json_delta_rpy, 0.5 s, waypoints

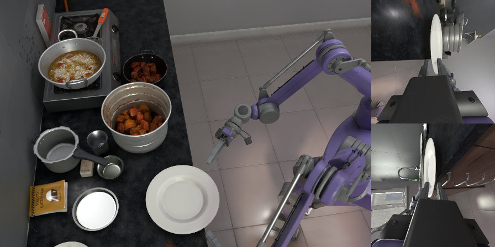R 392 415 42, 4 97 -26, 0 -26 -97, 20. L 236 662 42, 88 -39 -26, 24 -10 97, 20. Camera 92 1030 1213, 33 -49 -81, -83 -56 1

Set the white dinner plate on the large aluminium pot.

{"right": {"position": {"x": 0.1, "y": 21.4, "z": -9.5}}, "left": {"position": {"x": 19.4, "y": -8.1, "z": -9.3}, "rotation": {"roll": 0.3, "pitch": -0.2, "yaw": 0.3}}}
